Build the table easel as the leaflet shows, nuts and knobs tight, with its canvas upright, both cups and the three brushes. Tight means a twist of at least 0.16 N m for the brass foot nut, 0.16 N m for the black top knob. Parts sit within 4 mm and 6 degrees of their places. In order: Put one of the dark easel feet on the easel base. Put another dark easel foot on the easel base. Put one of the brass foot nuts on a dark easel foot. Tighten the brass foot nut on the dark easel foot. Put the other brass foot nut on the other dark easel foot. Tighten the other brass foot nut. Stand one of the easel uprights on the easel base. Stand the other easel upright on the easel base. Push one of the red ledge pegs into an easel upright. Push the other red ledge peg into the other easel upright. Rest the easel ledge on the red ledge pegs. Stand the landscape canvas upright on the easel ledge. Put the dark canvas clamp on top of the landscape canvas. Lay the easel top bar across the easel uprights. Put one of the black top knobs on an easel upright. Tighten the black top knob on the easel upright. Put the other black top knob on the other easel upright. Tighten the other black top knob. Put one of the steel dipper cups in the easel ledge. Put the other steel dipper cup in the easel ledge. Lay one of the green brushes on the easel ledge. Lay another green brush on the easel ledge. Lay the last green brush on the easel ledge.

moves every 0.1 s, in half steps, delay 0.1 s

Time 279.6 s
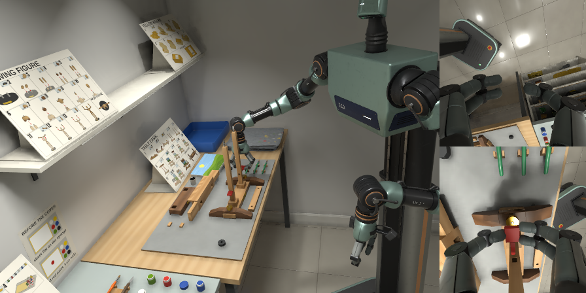C525 R494724648500600493595498470018t500482629i512517631m488516630e570642655 L573704454492600502437497422032t500525630i512476631m488476631e655663456

hold
hold
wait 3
R502496499499500509500
R502496499497500519500
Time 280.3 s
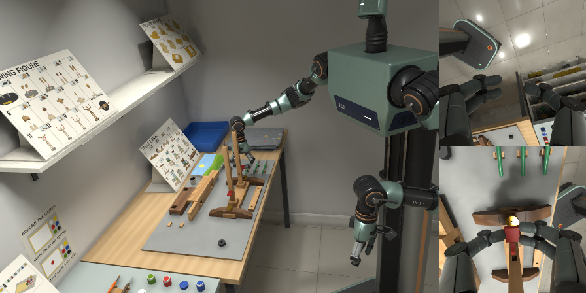C525 R494723648500600492595498470018t500482629i512517631m488516630e570641656 L573704454492600502437497422032t500525630i512476631m488476631e655663456

R504496498495498524500
R506494498496498521500
R504496498497498512500
hold
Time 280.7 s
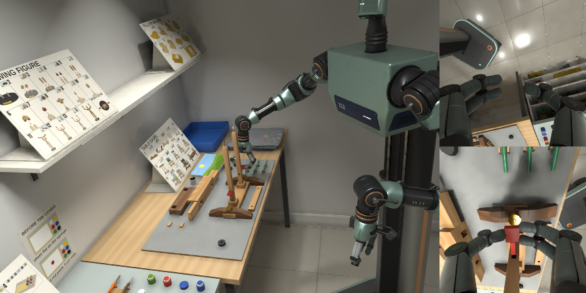C525 R494723648486599490595510471018t500482629i512517631m488516630e575634662 L573704454492600502437497422032t500525630i512476631m488476631e655663456

hold
hold
hold
hold
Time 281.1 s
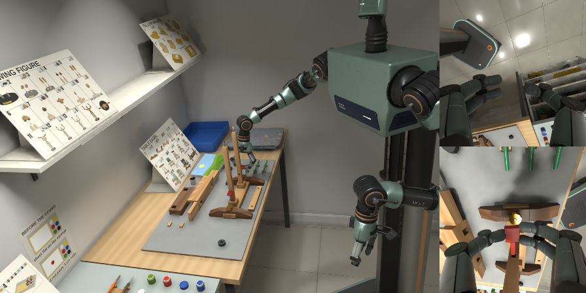C525 R494723647484598489595512471018t500482629i512517631m488516630e576633663 L573704454492600502437497422032t500525630i512476631m488476631e655663456

hold
R501496497t500507497i500494497m500495498
R499496492t500508496m500494498
R499496492i500493497m500493498
R501498493
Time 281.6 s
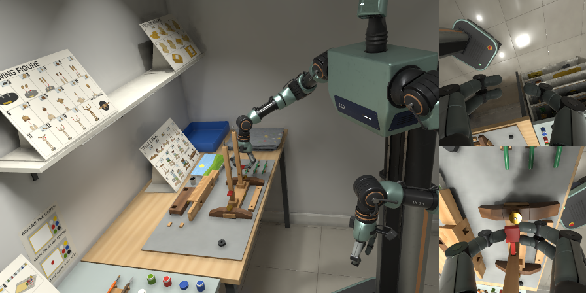C525 R494723647484598489595512471017t500482629i512516630m488516630e575634662 L573704454492600502437497422032t500525630i512476631m488476631e655663456

R502498495
Rm500493497
R501498497
R501498497
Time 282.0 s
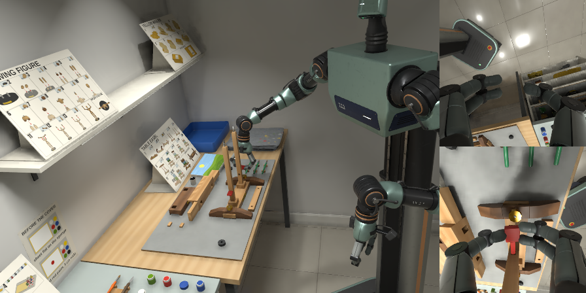C525 R494723646485598489595512471017t500482629i512516630m488516631e575634662 L573704454492600502437497422032t500525630i512476631m488476631e655663456

R499498494
R499496492
R499496487
R499496487
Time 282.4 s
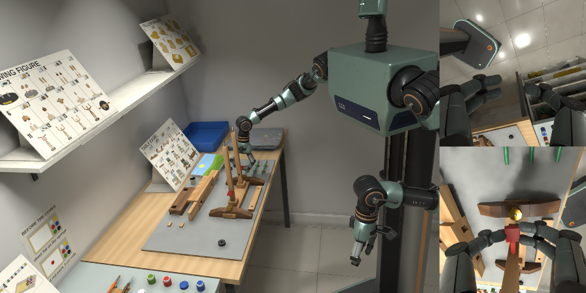C525 R493723645485598489595512471017t500482629i512516630m488516631e575635661 L573704454492600502437497422032t500525630i512476631m488476631e655663456

R502498499
hold
hold
hold
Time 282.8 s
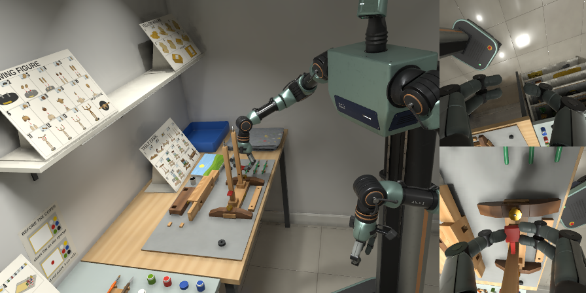C525 R493723645485598489595512471017t500482629i512516630m488516631e575635661 L573704454492600502437497422032t500525630i512476631m488476631e655663456

hold
hold
hold
hold
hold
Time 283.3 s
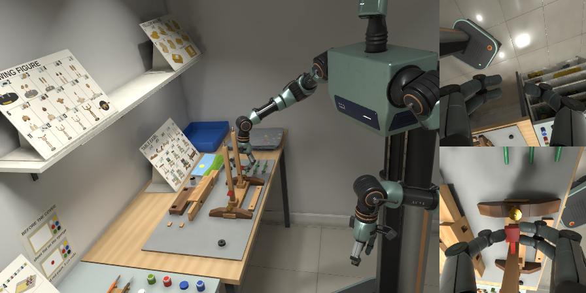C525 R493723645485598489595512471017t500482629i512516630m488516631e575635661 L573704454492600502437497422032t500525630i512476631m488476631e655663456

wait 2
R504498509t500507497m500494497
R507496517t500506498i500494498
R506496513i500495498m500495498
R504498505t500505498
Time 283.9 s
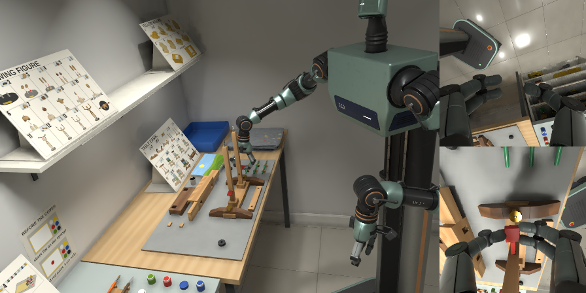C525 R494723647484598489595512471017t500482629i512516631m488516631e575633663 L573704454492600502437497422032t500525630i512476631m488476631e655663456

hold
hold
Ri500496498
Rm500496498
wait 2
R503510503498500490500
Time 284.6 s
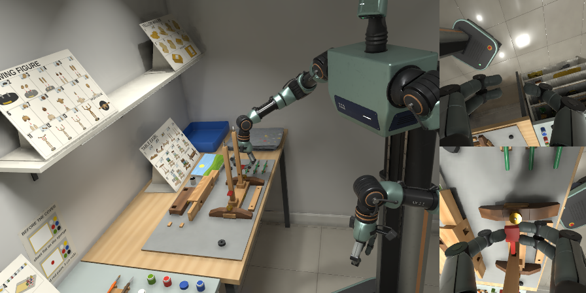C525 R494723647485598489595512471017t500482629i512517631m488516631e575633663 L573704454492600502437497422032t500525630i512476631m488476631e655663456

R503524507494500481500
R502536506492500475500
R503538501492498475500
R502536495493498483500
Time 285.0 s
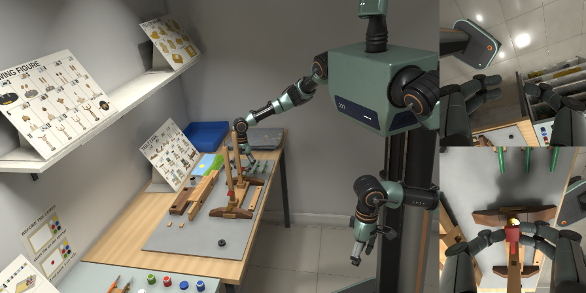C525 R495729648498599484596497471017t500482629i512517631m488516631e569644653 L573704454492600502437497422032t500525630i512476631m488476631e655663456

R502526495
R503514497
Rt500504498i500497499m500497499
Rt500501500i500499500m500499500
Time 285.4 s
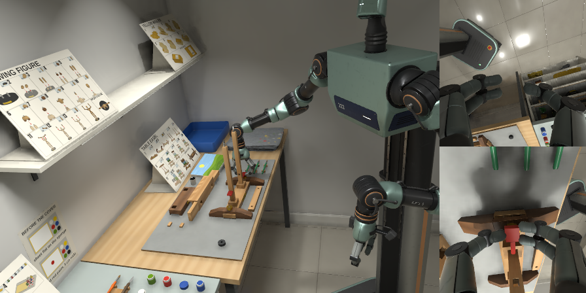C525 R495734648503598482596492472017t500482629i512517631m488516631e566647649 L573704454492600502437497422032t500525630i512476631m488476631e655663456

Rt500499500i500501500m500501500
Rt500498500i500502500m500502500
Rt500496500i500503499m500503499
Rt500497500
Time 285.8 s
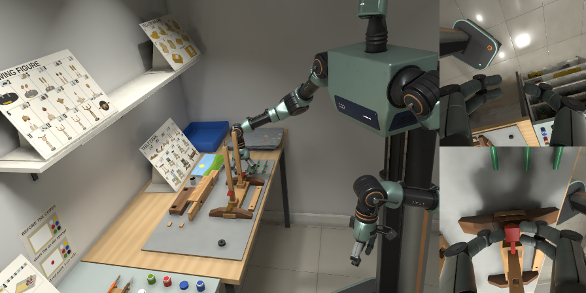C525 R495734648503598482596492472020t500481629i512518631m488518631e566647649 L573704454492600502437497422032t500525630i512476631m488476631e655663456

Ri500502500m500502500
Rm500502500
R502498499502500499500m500501500
R502498499507502501500
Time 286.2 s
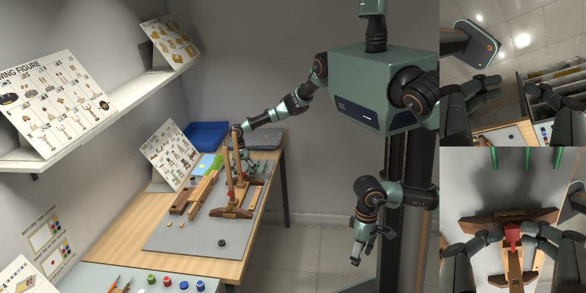C525 R495734648503598482596492472026t500478629i512520631m488520631e566647649 L573704454492600502437497422032t500525630i512476631m488476631e655663456

R501500497512502503500
R500500496513502505500t500501500
R500500496513502505500
R501500497509502505500
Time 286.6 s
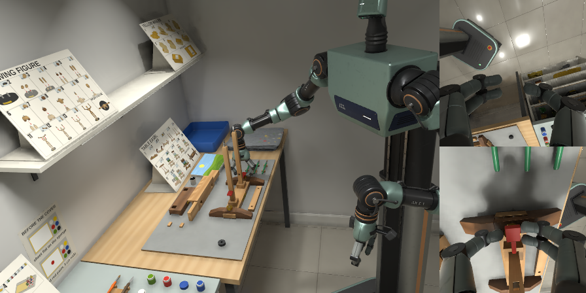C525 R494734647501599489595496470026t500478629i512520631m488521631e568648649 L573704454492600502437497422032t500525630i512476631m488476631e655663456

R502498499
hold
hold
Rt500504501i500496500m500496500
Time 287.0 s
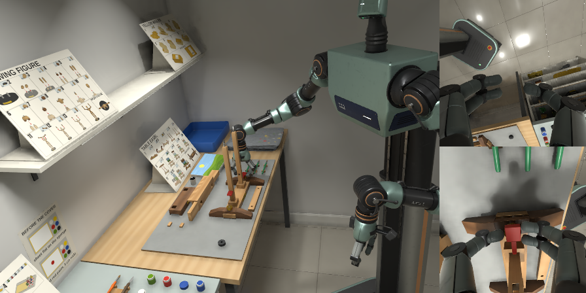C525 R494734647499600493595499469025t500478629i512520631m488521631e569648649 L573704454492600502437497422032t500525630i512476631m488476631e655663456

Rt500505500i500495500m500495500
Ri500495500m500495500
Rt500499500i500495500m500495500
R504498498t500501499i500499499m500498499
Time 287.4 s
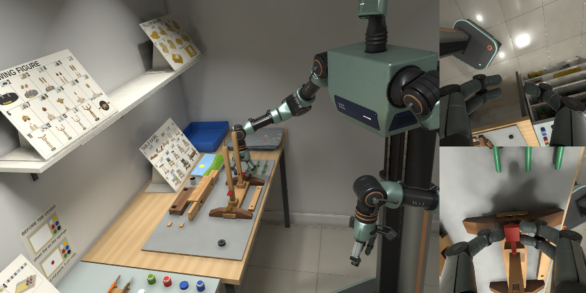C525 R494734647499600493595499469020t500481630i512517631m488518631e569648649 L573704454492600502437497422032t500525630i512476631m488476631e655663456

Rt500503498i500498498m500497498
Rt500506497i500498498m500497498
Rm500497498
Rt500506497i500497499m500495498
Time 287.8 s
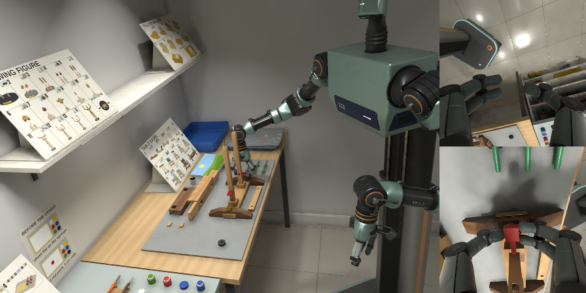C525 R494734647499600493595499469019t500480630i512516630m488517631e569648649 L573704454492600502437497422032t500525630i512476631m488476631e655663456

Rt500506497
hold
R502496499i500497499
R503486501
R503472501502500499500
R504464500
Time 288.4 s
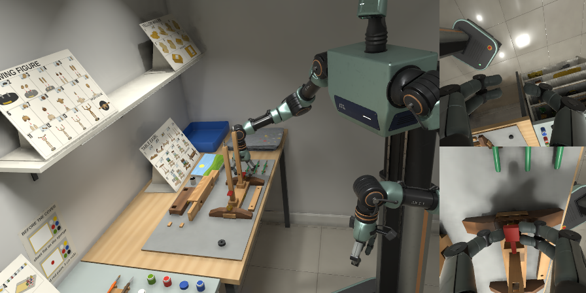C525 R494733647499600493595499469018t500481629i512516631m488517631e570647650 L573704454492600502437497422032t500525630i512476631m488476631e655663456

R503460501
R503460501
R503464501
R503476501
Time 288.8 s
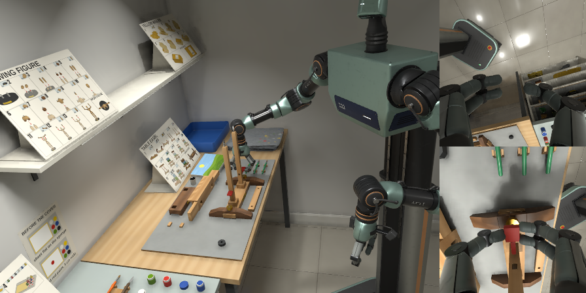C525 R494725648499600494595499469018t500481629i512516631m488516631e571642655 L573704454492600502437497422032t500525630i512476631m488476631e655663456

hold
hold
hold
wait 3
R502498499496500506500
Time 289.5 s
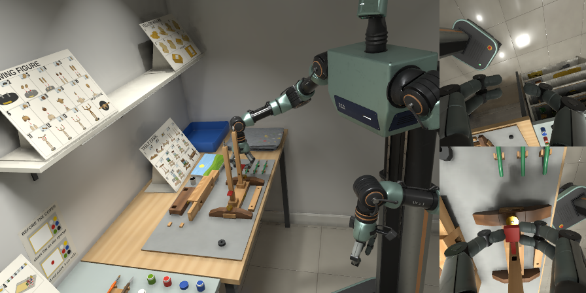C525 R494723648500600494595498469018t500481629i512516631m488516631e571641656 L573704454492600502437497422032t500525630i512476631m488476631e655663456

R503496497493500514500
R503496497491500519500
R503496497492502517500
R501496497494502511500
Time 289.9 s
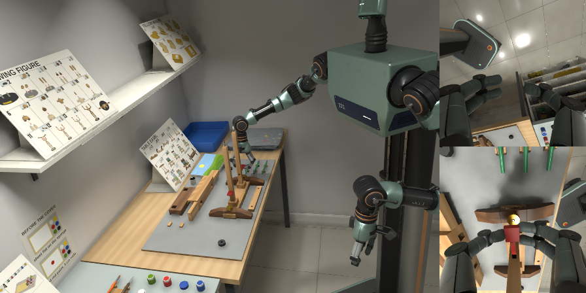C525 R494723647490599489595506469018t500481629i512516631m488516631e574636661 L573704454492600502437497422032t500525630i512476631m488476631e655663456

Rt500505499i500496498m500495497
R502498499
hold
hold
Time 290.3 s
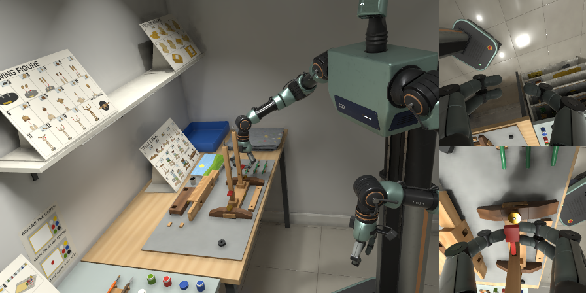C525 R494723647487598487594509468018t500481630i512516631m488516630e575634662 L573704454492600502437497422032t500525630i512476631m488476631e655663456

hold
hold
R501496497t500508496i500494497m500494497
R501496493i500493497m500493497
R501496491503500501500t500509496
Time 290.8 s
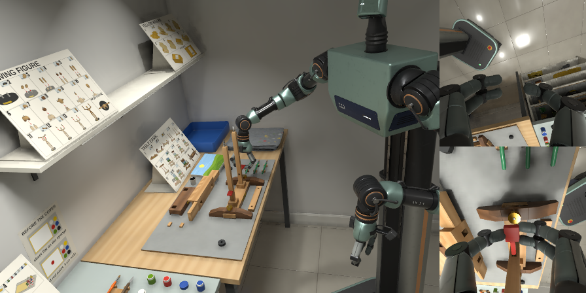C525 R494723647487598487594509468017t500482630i512516630m488516630e575635662 L573704454492600502437497422032t500525630i512476631m488476631e655663456

hold
R501498497
R501498497t500508496
R501498497
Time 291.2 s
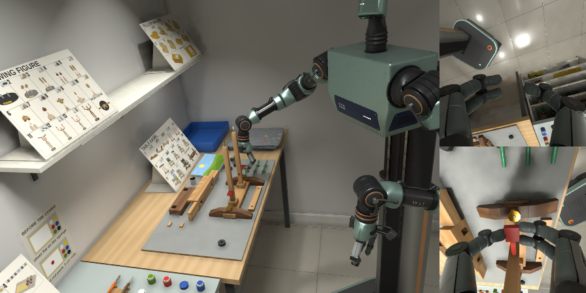C525 R494723646486598488594509468017t500482630i512516630m488516630e575635661 L573704454492600502437497422032t500525630i512476631m488476631e655663456

R501498497
R501498493
R501496491
R499496487
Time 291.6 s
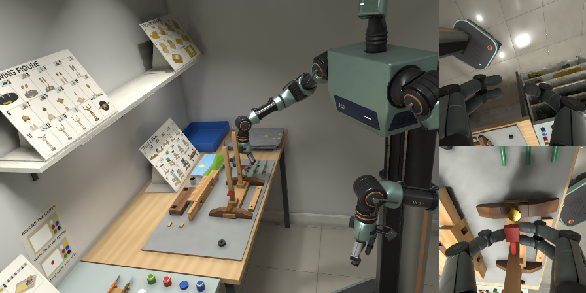C525 R494723645486598488594509468017t500482630i512516630m488516630e575636661 L573704454492600502437497422032t500525630i512476631m488476631e655663456

R498498486
R503498501
R503496501
hold
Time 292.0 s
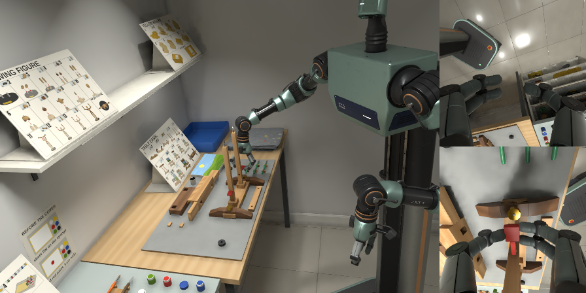C525 R493723645486598488594509468017t500482630i512516630m488516630e575636661 L573704454492600502437497422032t500525630i512476631m488476631e655663456

hold
hold
hold
hold
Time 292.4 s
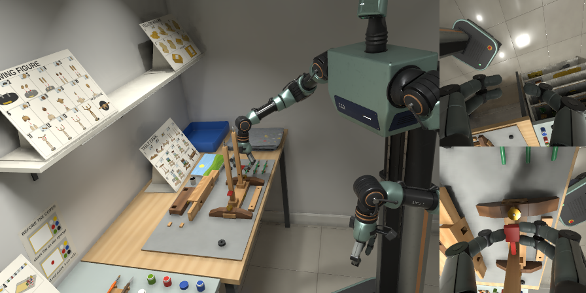C525 R493723645486598488594509468017t500482630i512516630m488516630e575636661 L573704454492600502437497422032t500525630i512476631m488476631e655663456

hold
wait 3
R505498507t500507496
R506498513t500507497i500494498m500494498
R505498511t500506497i500495498
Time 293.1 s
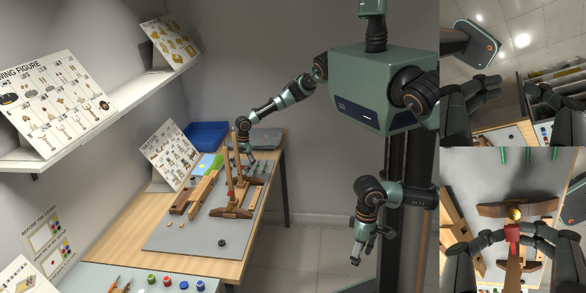C525 R494723645486598488594509468017t500482630i512516630m488516630e575635661 L573704454492600502437497422032t500525630i512476631m488476631e655663456

R504496505m500495498
hold
hold
hold
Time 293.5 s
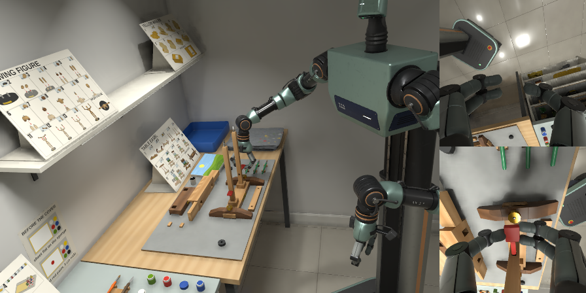C525 R494723647486598488594509468017t500482630i512516631m488516631e575634662 L573704454492600502437497422032t500525630i512476631m488476631e655663456

Rt500505498
R502498499
hold
Rt500505497
hold
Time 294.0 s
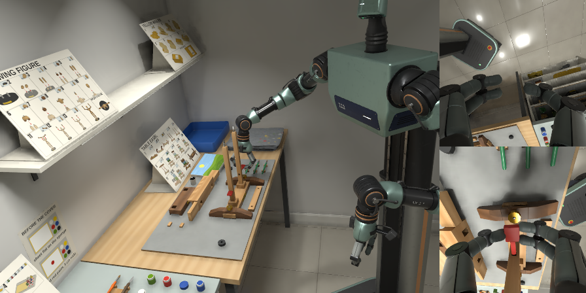C525 R494723647486598488594509468017t500482630i512516631m488516631e575634662 L573704454492600502437497422032t500525630i512476631m488476631e655663456

R502498499
R502500499500500496500
R502500499502500490500
R500500500503500488500
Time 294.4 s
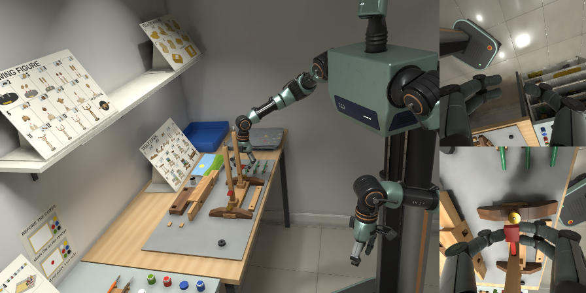C525 R494723647489599488595507468017t500481630i512516631m488516631e574636660 L573704454492600502437497422032t500525630i512476631m488476631e655663456

R500500500504500489500
hold
R502498499501500497500
hold
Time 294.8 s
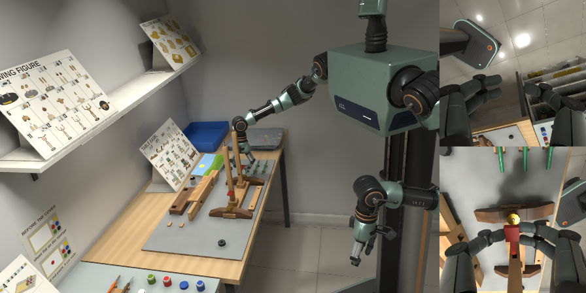C525 R494723647494599490595502469017t500481630i512516631m488516631e572639658 L573704454492600502437497422032t500525630i512476631m488476631e655663456

hold
hold
R502498499
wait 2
R503498497t500508496i500494497m500493497
R501498493i500493497
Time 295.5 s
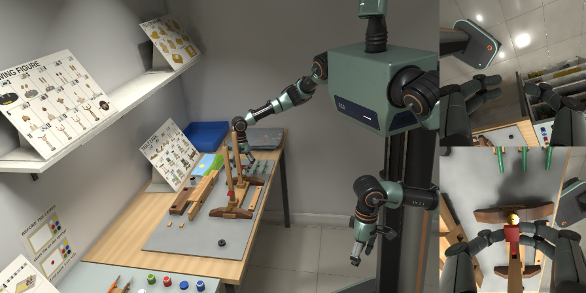C525 R494724647495599490595501468017t500482629i512516631m488516631e572640658 L573704454492600502437497422032t500525630i512476631m488476631e655663456

R501498491501500502500t500509496
R499498492
hold
R501498497
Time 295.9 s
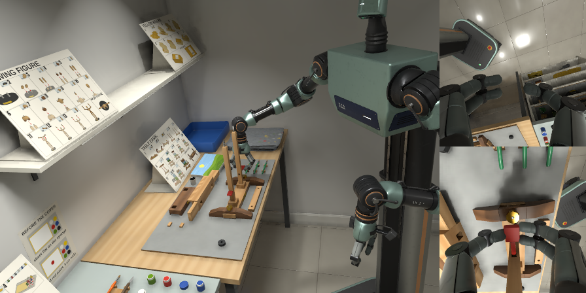C525 R494724645494599491595502469017t500482629i512516631m488516631e572640657 L573704454492600502437497422032t500525630i512476631m488476631e655663456

R503498497
R502498495
R501498493
R499498492
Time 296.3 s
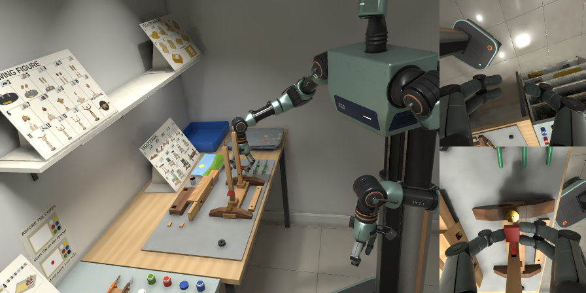C525 R494724645495599491595502468017t500482629i512516631m488516631e572641657 L573704454492600502437497422032t500525630i512476631m488476631e655663456

R497496488
R502496499
hold
hold
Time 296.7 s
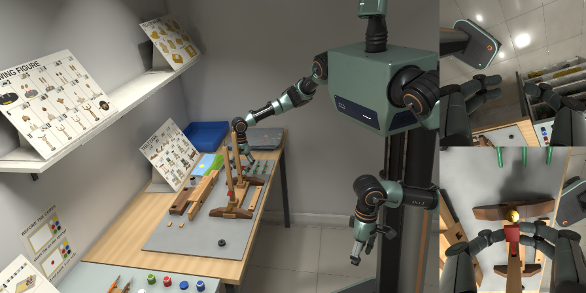C525 R494724645494599490595502468017t500482629i512516631m488516631e572641657 L573704454492600502437497422032t500525630i512476631m488476631e655663456

hold
R502498499
hold
hold
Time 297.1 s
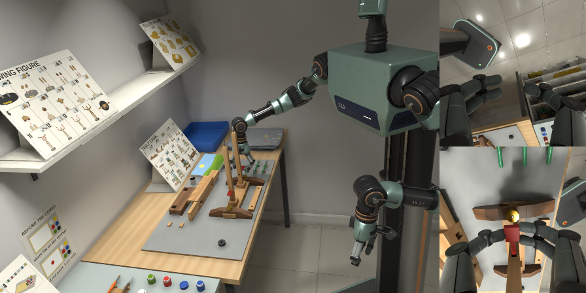C525 R494724645495599490595502468017t500482629i512516631m488516631e572641657 L573704454492600502437497422032t500525630i512476631m488476631e655663456

hold
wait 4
R505498507t500507497
R506496513i500494497m500494497
R507496510t500506497
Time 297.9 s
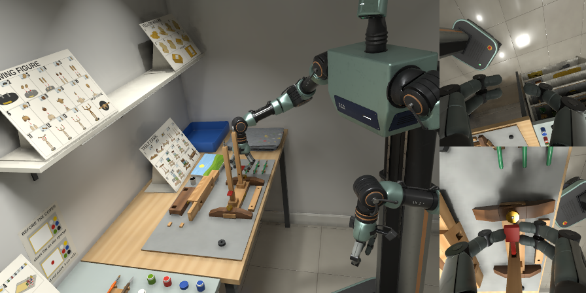C525 R494724646494599490595502468017t500482630i512516631m488516631e572640657 L573704454492600502437497422032t500525630i512476631m488476631e655663456

R504498505
Ri500495498
Rt500506498m500495498
hold
Rt500505498
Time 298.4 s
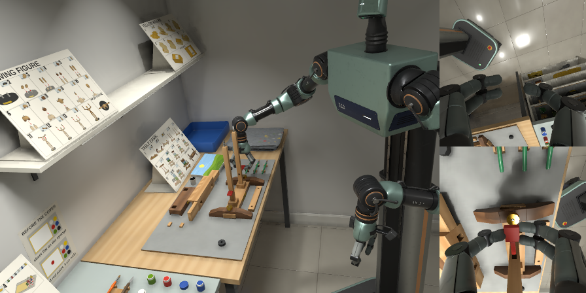C525 R494724647494599490595502468017t500482630i512516631m488516631e572639658 L573704454492600502437497422032t500525630i512476631m488476631e655663456

hold
hold
R506512504501500506500
R508528508500500511500
